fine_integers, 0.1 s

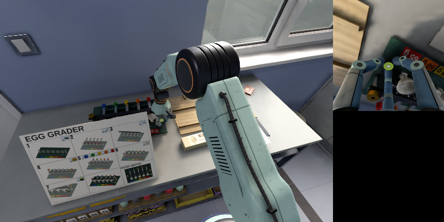R 561 78 41, 0 0 -100, 11 99 0, 20, tips 0 -18 146, 16 9 145, -16 9 146. Base. Head -15 48. Camera 45 190 704, 65 -17 -74, -26 -97 0
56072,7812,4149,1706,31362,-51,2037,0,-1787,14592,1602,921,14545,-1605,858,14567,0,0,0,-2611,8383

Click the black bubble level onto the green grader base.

56073,7812,4049,1701,31355,-50,504,0,-87,13792,-198,-179,13445,295,-342,13367,-7,-18,-1,-2613,8377
